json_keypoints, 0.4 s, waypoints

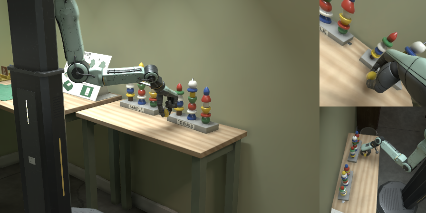R 454 -282 78, 0 -1 -100, 99 -12 1, 12, tips 20 34 148, 22 77 150, 8 53 84, -13 48 75. Camera -1238 -1545 738, 76 59 -28, 61 -79 0
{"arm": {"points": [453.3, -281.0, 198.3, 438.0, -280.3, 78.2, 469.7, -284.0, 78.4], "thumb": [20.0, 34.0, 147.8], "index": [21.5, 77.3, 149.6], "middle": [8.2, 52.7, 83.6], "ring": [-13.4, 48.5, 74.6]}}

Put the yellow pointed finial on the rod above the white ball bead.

{"arm": {"points": [451.2, -292.5, 269.4, 441.2, -294.4, 149.5, 460.9, -290.9, 149.4], "thumb": [21.4, 49.1, 143.6], "index": [23.6, 61.5, 145.0], "middle": [8.3, 52.7, 77.0], "ring": [-13.4, 49.8, 69.7]}}
